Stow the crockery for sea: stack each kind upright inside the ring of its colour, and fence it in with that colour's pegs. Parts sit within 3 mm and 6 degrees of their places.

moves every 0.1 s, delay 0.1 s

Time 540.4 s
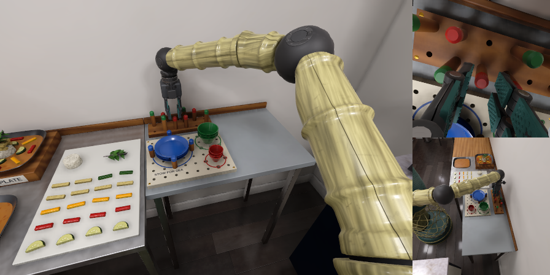C539 R466617437500600500597500523031e553534359 E496539

hold
hold
hold
R500499501
R500499501500499500468
R500499501
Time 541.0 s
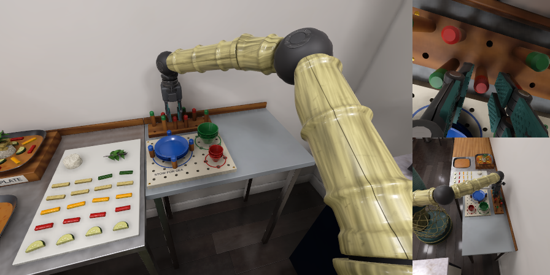C539 R466619437500600500597500523031e553535360 E496539

R500499500500500500500
hold
R499500500
hold
R500500500
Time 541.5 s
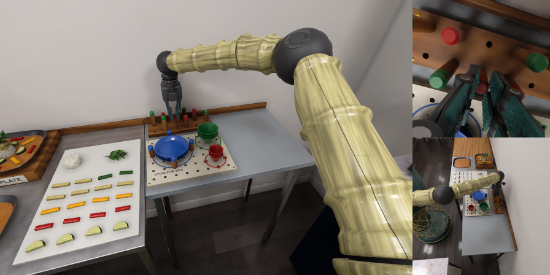C539 R466619438500600500597500524015e553535360 E496539

hold
hold
R500493500
R500484499
R504471494e507486495
R509462488e516479491
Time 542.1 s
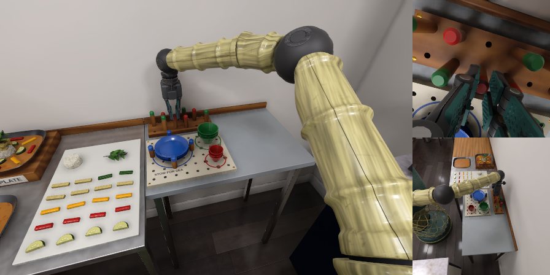C539 R466616437500600500597500524015e553533359 E496539

R517461478e526472488
R523465469e534469484
R527472463e540471482
R530477461e542474481
R531479460e542476480
